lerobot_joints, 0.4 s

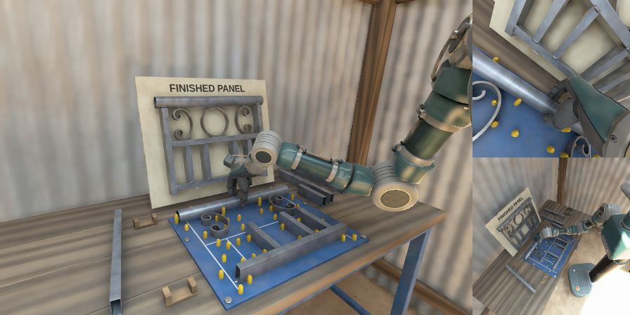R joints 11 19 -11 100 -6 -81 47, 540 -259 31, 0 -1 -100, 82 -58 1, 30, tips 15 24 125, 24 69 125, 6 69 126, -10 43 56, -22 42 51. Torso joints 749. Base. Camera 265 415 400, 37 -88 -30, -92 -40 3
{"j1.pos": 10.7, "j2.pos": 19.3, "j3.pos": -10.7, "j4.pos": 99.6, "j5.pos": -6.4, "j6.pos": -80.8, "j7.pos": 47.0, "grip.pos": 31, "thumb_x.pos": 14.6, "thumb_y.pos": 23.8, "thumb_z.pos": 124.6, "index_x.pos": 23.6, "index_y.pos": 68.9, "index_z.pos": 125.2, "middle_x.pos": 6.2, "middle_y.pos": 68.9, "middle_z.pos": 126.0, "ring_x.pos": -10.3, "ring_y.pos": 42.7, "ring_z.pos": 56.1, "little_x.pos": -22.0, "little_y.pos": 41.7, "little_z.pos": 50.7, "t1.pos": 749.3, "forward.pos": 0.0, "left.pos": 0.0, "turn_left.pos": 0.0}

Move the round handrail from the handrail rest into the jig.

{"j1.pos": 10.6, "j2.pos": 19.3, "j3.pos": -10.7, "j4.pos": 99.8, "j5.pos": -6.4, "j6.pos": -80.8, "j7.pos": 47.1, "grip.pos": 39, "thumb_x.pos": 14.5, "thumb_y.pos": 19.6, "thumb_z.pos": 124.8, "index_x.pos": 23.1, "index_y.pos": 71.9, "index_z.pos": 125.3, "middle_x.pos": 6.5, "middle_y.pos": 71.8, "middle_z.pos": 126.0, "ring_x.pos": -10.7, "ring_y.pos": 42.2, "ring_z.pos": 55.9, "little_x.pos": -21.3, "little_y.pos": 40.9, "little_z.pos": 51.4, "t1.pos": 749.4, "forward.pos": 0.0, "left.pos": -0.1, "turn_left.pos": 0.0}
